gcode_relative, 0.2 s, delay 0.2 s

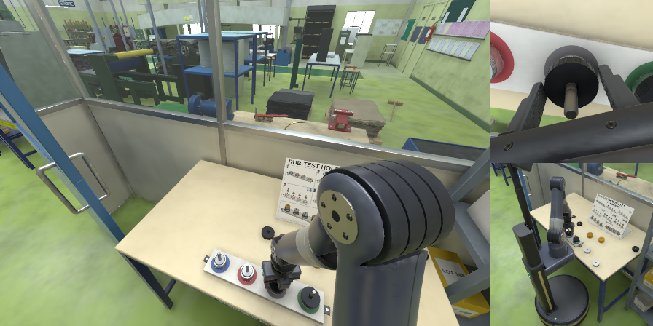R 289 173 54, -1 0 -100, 46 -89 0, 65. Base. Camera 21 186 753, 74 29 -61, 37 -93 0

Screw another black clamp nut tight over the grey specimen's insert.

G91 G1 X-0.6 Y0.3 Z-0.3 A0.2 B0.1 C23.7 S64.9
